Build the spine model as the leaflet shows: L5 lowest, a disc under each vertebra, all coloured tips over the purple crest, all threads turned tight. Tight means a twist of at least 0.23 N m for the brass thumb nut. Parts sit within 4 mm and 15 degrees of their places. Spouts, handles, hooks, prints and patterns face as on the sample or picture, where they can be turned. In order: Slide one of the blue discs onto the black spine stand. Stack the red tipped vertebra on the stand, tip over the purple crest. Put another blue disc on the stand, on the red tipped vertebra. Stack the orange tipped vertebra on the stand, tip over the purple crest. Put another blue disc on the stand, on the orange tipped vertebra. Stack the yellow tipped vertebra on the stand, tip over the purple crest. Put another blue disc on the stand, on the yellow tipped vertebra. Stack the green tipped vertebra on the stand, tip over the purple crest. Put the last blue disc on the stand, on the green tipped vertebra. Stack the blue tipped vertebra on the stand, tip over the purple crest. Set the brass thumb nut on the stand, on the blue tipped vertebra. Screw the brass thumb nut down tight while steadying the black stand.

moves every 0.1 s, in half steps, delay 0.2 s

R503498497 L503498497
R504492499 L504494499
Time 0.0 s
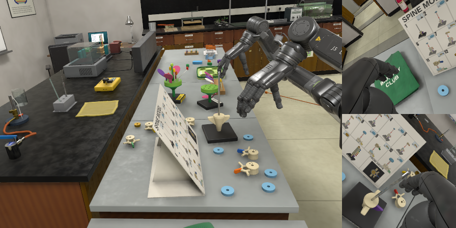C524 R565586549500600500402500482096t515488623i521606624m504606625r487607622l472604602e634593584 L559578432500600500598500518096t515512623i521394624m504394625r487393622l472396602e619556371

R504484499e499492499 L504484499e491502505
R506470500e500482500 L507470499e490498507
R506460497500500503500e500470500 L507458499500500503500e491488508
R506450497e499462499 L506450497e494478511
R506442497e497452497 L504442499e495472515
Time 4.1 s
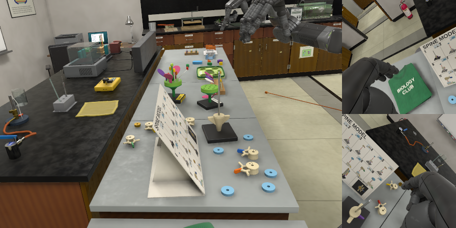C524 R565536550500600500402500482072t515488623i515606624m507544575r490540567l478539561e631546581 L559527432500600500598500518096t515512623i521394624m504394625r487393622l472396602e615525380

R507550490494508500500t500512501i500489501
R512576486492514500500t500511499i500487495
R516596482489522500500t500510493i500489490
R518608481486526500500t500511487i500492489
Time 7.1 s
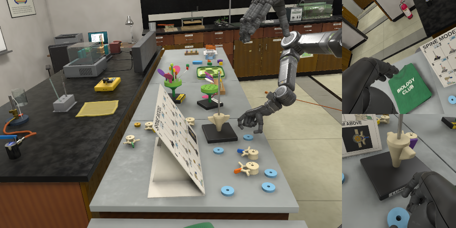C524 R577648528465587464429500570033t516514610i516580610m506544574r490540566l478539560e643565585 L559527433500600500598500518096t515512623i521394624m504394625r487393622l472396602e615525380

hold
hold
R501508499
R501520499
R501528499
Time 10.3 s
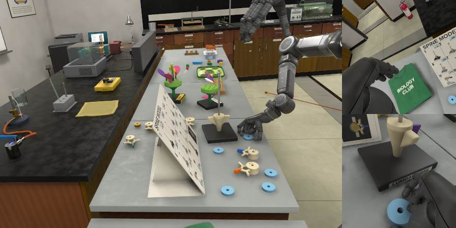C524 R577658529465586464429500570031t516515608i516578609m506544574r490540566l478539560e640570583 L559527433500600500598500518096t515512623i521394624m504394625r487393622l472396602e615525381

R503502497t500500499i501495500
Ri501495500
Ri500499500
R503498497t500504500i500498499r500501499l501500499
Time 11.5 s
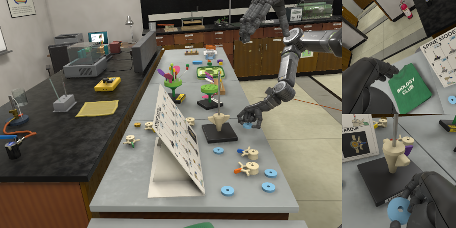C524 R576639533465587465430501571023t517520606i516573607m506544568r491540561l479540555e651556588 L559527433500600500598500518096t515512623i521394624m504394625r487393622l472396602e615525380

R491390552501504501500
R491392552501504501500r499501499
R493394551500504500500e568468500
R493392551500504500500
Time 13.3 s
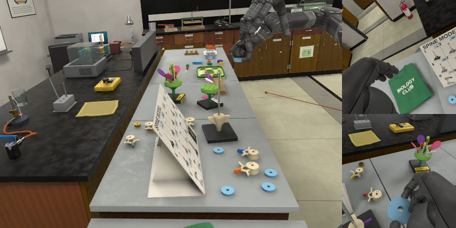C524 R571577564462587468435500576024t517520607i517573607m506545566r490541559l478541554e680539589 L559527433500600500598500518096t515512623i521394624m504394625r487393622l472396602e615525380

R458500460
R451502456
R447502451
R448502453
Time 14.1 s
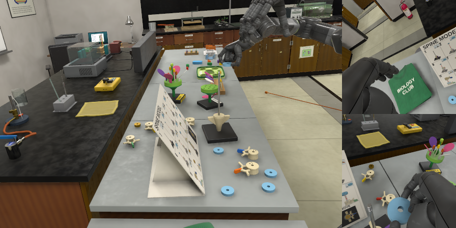C524 R555578550462587467435500576024t517520607i517573607m506545566r490541559l478541554e654549589 L559527433500600500598500518096t515512623i521394624m504394625r487393622l472396602e615525380

hold
hold
hold
hold
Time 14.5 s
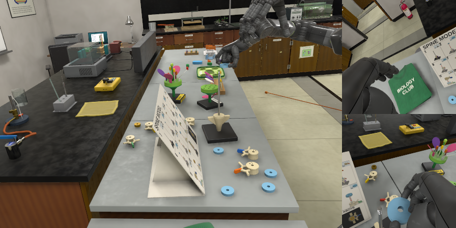C524 R553578549462587467435500576024t517520607i517573607m506545566r490541559l478541554e653550589 L559527433500600500598500518096t515512623i521394624m504394625r487393622l472396602e615525380

R486500485
R474502472
R466502463
R467502468
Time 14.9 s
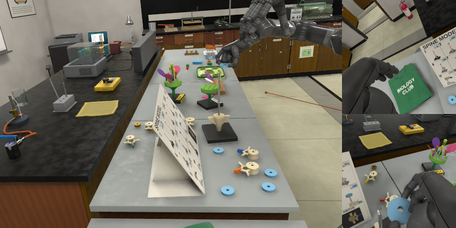C524 R551578547462587467435500576024t517520607i517573607m506545566r490541559l478541554e649552588 L559527433500600500598500518096t515512623i521394624m504394625r487393622l472396602e615525380

R481504480
R495508491
R504510499
R504512499
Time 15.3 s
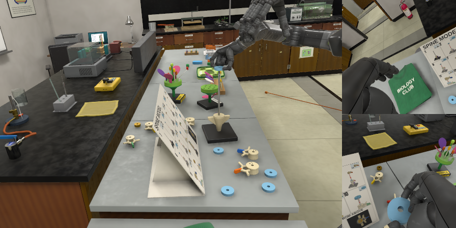C524 R546580542462587468435500576024t517520607i517573607m506545566r490541559l478541554e642556586 L559527432500600500598500518096t515512623i521394624m504394625r487393622l472396602e615525380

R504512499
R503510497
hold
hold
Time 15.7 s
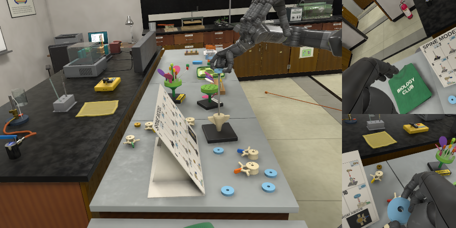C524 R546583542462587467435500576024t517520607i517573607m506545566r490541559l478541554e643556586 L559527433500600500598500518096t515512623i521394624m504394625r487393622l472396602e615525380

hold
hold
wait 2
R503496497
hold
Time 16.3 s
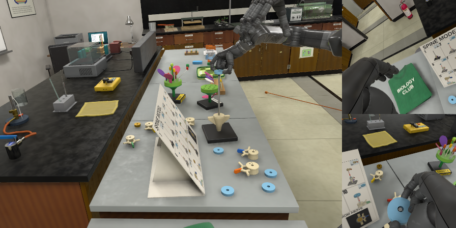C524 R546583542462587468435500576024t517520607i517573607m506545566r490541559l478541554e643556586 L559527433500600500598500518096t515512623i521394624m504394625r487393622l472396602e615525380

hold
R503502497
R503506497
R503506497
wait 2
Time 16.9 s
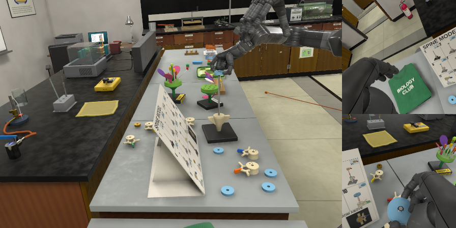C524 R546584542462587468435500576024t517520607i517573607m506545566r490541559l478541554e643556586 L559527433500600500598500518096t515512623i521394624m504394625r487393622l472396602e615525380

hold
R503508500
R503516500
R503516497
R503510497
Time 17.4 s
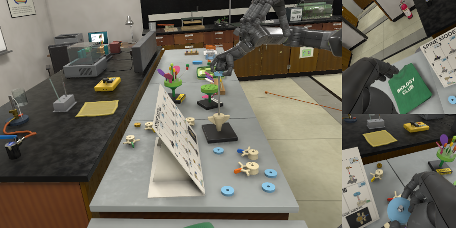C524 R546586542462587467435500576024t517520607i517573607m506545566r490541559l478541554e643556586 L559527433500600500598500518096t515512623i521394624m504394625r487393622l472396602e615525380

hold
hold
hold
R503514497
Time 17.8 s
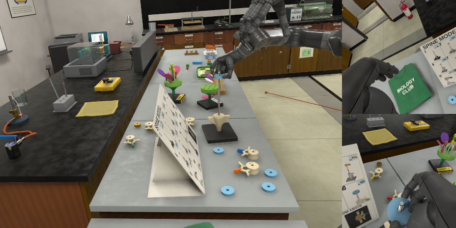C524 R546588542462587468435500576024t517520607i517573607m506545566r490541559l478541554e644556586 L559527433500600500598500518096t515512623i521394624m504394625r487393622l472396602e615525380

R501536499
R501562499
R501576499
R503586497
R503590497
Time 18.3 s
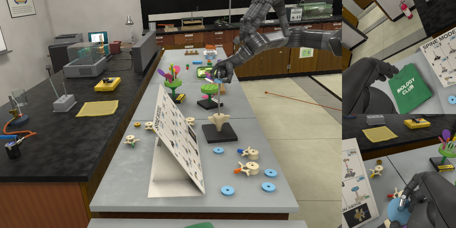C524 R546597542462587467435500576024t517520607i517573607m506545566r490541559l478541554e644557586 L559527433500600500598500518096t515512623i521394624m504394625r487393622l472396602e615525380

R503592497
R503590500
R503588500
R504580499e483520491
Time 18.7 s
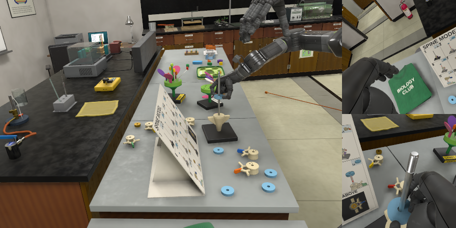C524 R546616542462587467435500576024t517520607i517573607m506545566r490541559l478541554e642562585 L559527433500600500598500518096t515512623i521394624m504394625r487393622l472396602e615525380

R503560497e489516494
R501536499
R503518500t499502498i500497500
hold
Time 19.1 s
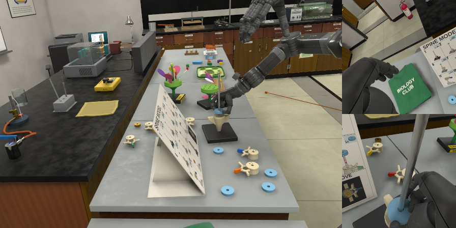C524 R546632542462587467435500576024t517520607i517573607m506545566r490541559l478541554e640565584 L559527433500600500598500518096t515512623i521394624m504394625r487393622l472396602e615525380

Rt499502499
hold
hold
Rt500501500i500498500
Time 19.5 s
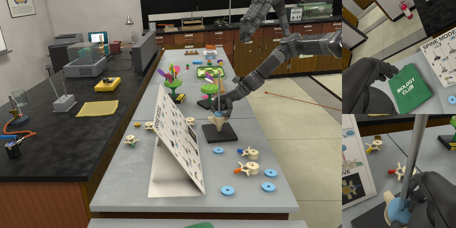C524 R546633542462587468435500576024t516520606i516574608m506545566r490541559l478541554e640566584 L559527432500600500598500518096t515512623i521394624m504394625r487393622l472396602e615525380

R501494499t501500500i500499500
Rt499499500i500501500
R503490497t499498500i500502500
R507480502t499498501i500503500
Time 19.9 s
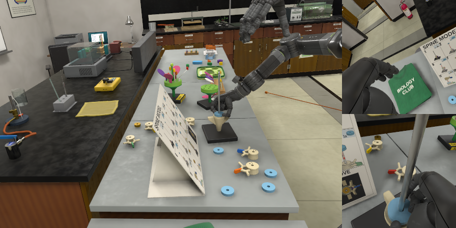C524 R546633542462587468435500576024t516520606i516574608m506545566r490541559l478541554e640566584 L559527433500600500598500518096t515512623i521394624m504394625r487393622l472396602e615525380

R515470510t500497502i500503500
R534462534t500494506i499507506m500499503r500500502l500500502
R548460557t500494506m500499505l501498503
R530468585500496500500m500500505
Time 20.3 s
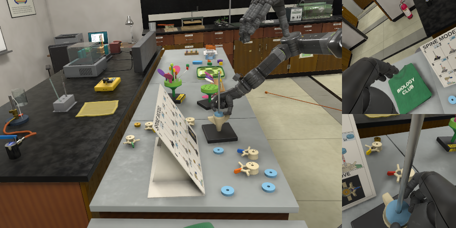C524 R548629544462587468435500576030t515517608i516578608m506545566r490541559l478541554e644561586 L559527433500600500598500518096t515512623i521394624m504394625r487393622l472396602e615525380

R498480600500494500500m500500504r500500502l501499503
R464492608500492500500m500500503l500500503
R441502598500490500500t500499500r500500502l500500502
R421518574500488500500r500500502l500500502
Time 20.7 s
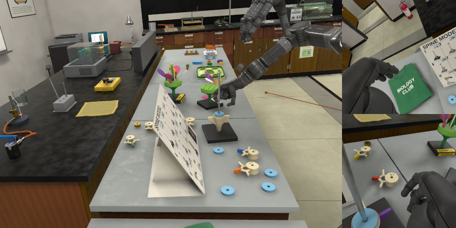C524 R551624562463587467433500574037t515511613i515583614m506544573r490541562l479539557e652552589 L559527433500600500598500518096t515512623i521394624m504394625r487393622l472396602e615525380

R406532543500488500500r500500502
R399544512501488501500r500500502
R398552491501490501500
R409558484501492501500r500499501e407568444
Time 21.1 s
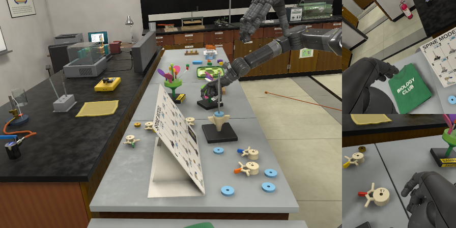C524 R534629575466587463427501568038t515510613i515583614m506544574r490541564l478539560e641564585 L559527433500600500598500518096t515512623i521394624m504394625r487393622l472396602e615525380

R420562487501494499500
R443552498503496500500
R470540503
R490520504
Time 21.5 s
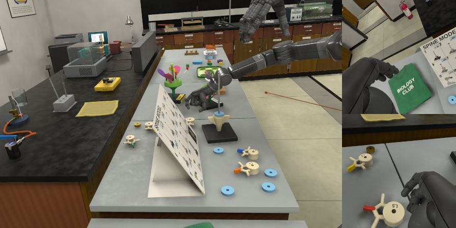C524 R516641574469587461423501564038t515510613i515583614m506544574r490540566l479539560e625576573 L559527432500600500598500518096t515512623i521394624m504394625r487393622l472396602e615525380

R499506499
hold
hold
hold
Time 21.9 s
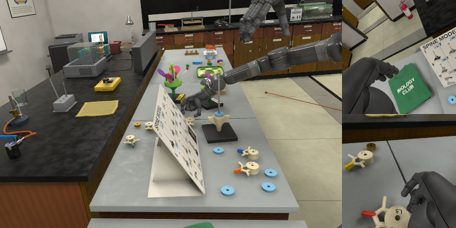C524 R514645575468587462423500563038t515510613i515583614m506544574r490540566l479539560e622578571 L559527433500600500598500518096t515512623i521394624m504394625r487393622l472396602e615525380

hold
hold
hold
hold
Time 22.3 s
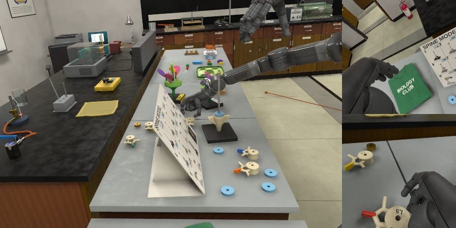C524 R513645575468587462423500563038t515510613i515583614m506544574r490540566l479539560e622578571 L559527433500600500598500518096t515512623i521394624m504394625r487393622l472396602e615525380

R503506497
R503518497
R503524494
R503524494
R503524497
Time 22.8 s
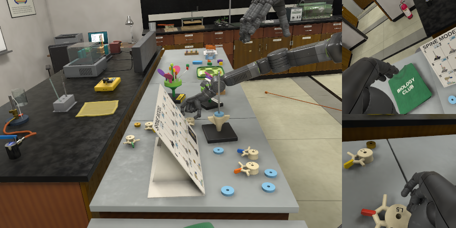C524 R513648574468587462423500563038t515510613i515583614m506544574r490540566l479539560e621580569 L559527433500600500598500518096t515512623i521394624m504394625r487393622l472396602e615525380

R503520497
R503510497
hold
hold
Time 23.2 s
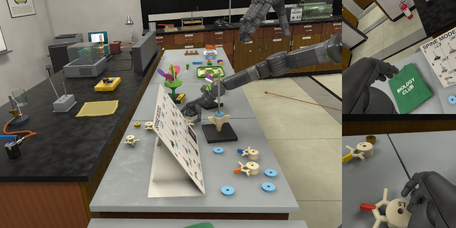C524 R513653574468587462423500563038t515510613i515583614m506544574r490540566l479539560e620583567 L559527433500600500598500518096t515512623i521394624m504394625r487393622l472396602e615525380

hold
Rt501506494i501495494
R503496497500502500500
Rt500504495i500496495
R503496497500500500500t500503498i500496499
Rt500504499i500496500
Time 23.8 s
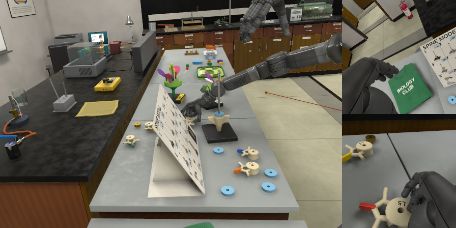C524 R513653574468587462423500564030t516516608i516578608m506544574r490540566l479539560e620583567 L559527433500600500598500518096t515512623i521394624m504394625r487393622l472396602e615525380

Rt500502500i500499500
Rt500504499i500497498m500500499l500500499
R503492497t501507498i501493497m500500497r500500497l501500497
R504480499t501509498i501491497
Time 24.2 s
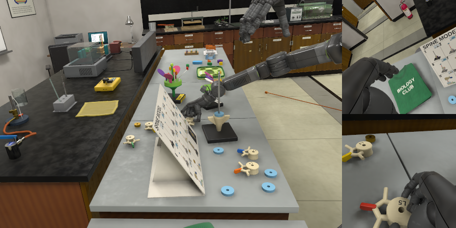C524 R513653574468587462423500564028t516517607i516576608m506544574r490540566l479539560e620583567 L559527433500600500598500518096t515512623i521394624m504394625r487393622l472396602e615525380

R504460499m500500497r500500497l501501497
R513432499500504500500t500509498i501491498m500500497r500500497l501501497
R524410502500508500500m500500497
R542398507500514500500t501509498m500500497r500500497l500500498
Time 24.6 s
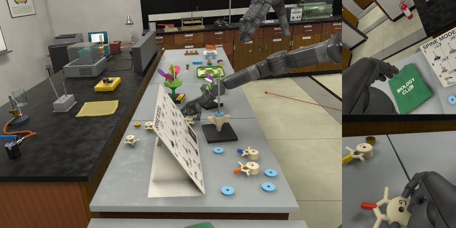C524 R514649574468587462423500564026t516518607i516576607m506544570r490540562l479540556e623579571 L559527433500600500598500518096t515512623i521394624m504394625r487393622l472396602e615525380

R556396508499518501500m500500497r500501497l500500498
R565396508499522501500
R569398507500526500500m500500497r500501498l500501498
R568400502500528500500
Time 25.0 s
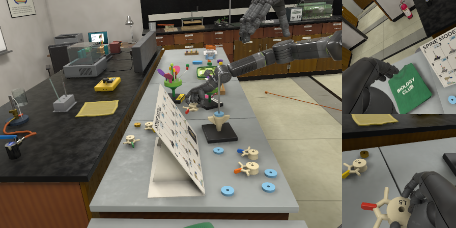C524 R524626577463587466432500573026t516518607i516576607m506544566r490541558l479540553e635567582 L559527433500600500598500518096t515512623i521394624m504394625r487393622l472396602e615525380

R570400495499528499500
R567400484499528499500m500501499r500501499l500501499
R566400474499530499500
R564402463499530499500
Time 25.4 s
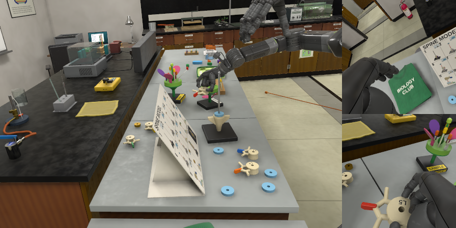C524 R535609577458587473446499584026t516518607i516576607m506544564r490541557l478541552e647556587 L559527433500600500598500518096t515512623i521394624m504394625r487393622l472396602e615525380

R563406453499530499500r499501499
R560412441499526499500
R556416431499524499500
R549424427499522499500
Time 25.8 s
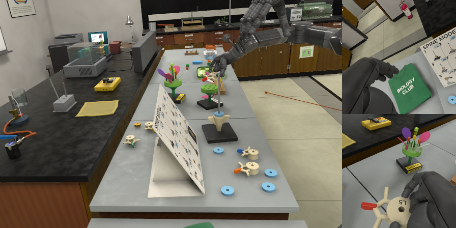C524 R548590570453586483465499594027t516518607i516576607m506545563r490542556l478542551e651552588 L559527433500600500598500518096t515512623i521394624m504394625r487393622l472396602e615525380

R542434425499520499500
R530452439500514497500e450516487
R521468455e462504489
R511484476499502499500e482500492
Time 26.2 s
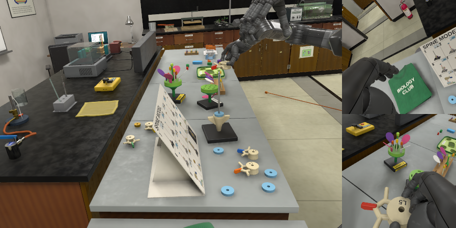C524 R557575557450586490480500598027t516518607i516576607m506545563r490543556l478542551e642555586 L559527432500600500598500518096t515512623i521394624m504394625r487393622l472396602e615525380

R506492489
hold
hold
hold
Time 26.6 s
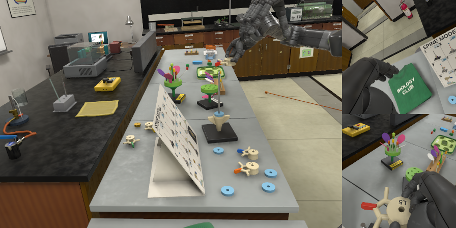C524 R559573553450586491482500598027t516518607i516576607m506545563r490543556l478542551e640555585 L559527433500600500598500518096t515512623i521394624m504394625r487393622l472396602e615525380

R492498488
R481500480
R470502471
R464502468
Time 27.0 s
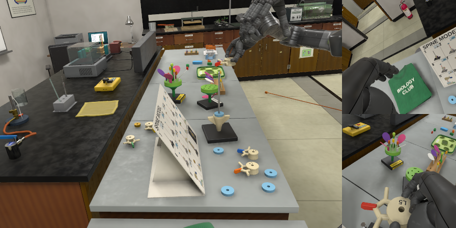C524 R558573552451586491482500598027t516518607i516576607m506545563r490543556l478542551e637556584 L559527433500600500598500518096t515512623i521394624m504394625r487393622l472396602e615525380

R460500466
R462500468
R468500472
R477500478
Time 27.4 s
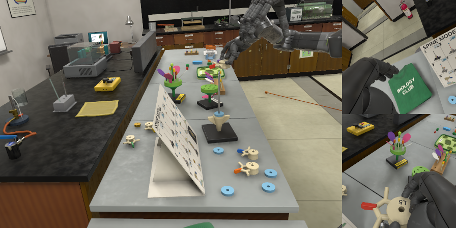C524 R549574545451587491481500598027t516518607i516576607m506545563r490543556l478542551e627560578 L559527432500600500598500518096t515512623i521394624m504394625r487393622l472396602e615525380

R491502487
R500506494
R503510497
R503514497
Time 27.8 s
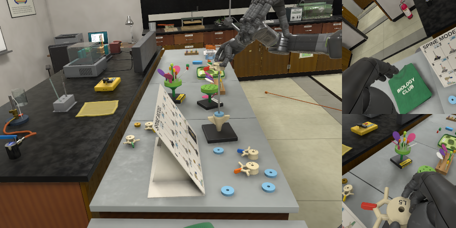C524 R545575542451587491482500598027t516518607i516576607m506545563r490543556l478542551e623561576 L559527432500600500598500518096t515512623i521394624m504394625r487393622l472396602e615525380

R501516499
R503518497
R503520497
R504518499
